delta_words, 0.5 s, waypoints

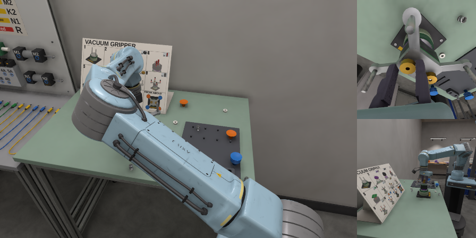R -154 512 681, 0 100 1, 74 -1 67, 31. Base. Camera 651, 1 62 78, 100 -2 0

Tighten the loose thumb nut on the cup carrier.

R left 14 down 1 away 6 ccw 62 B500500500
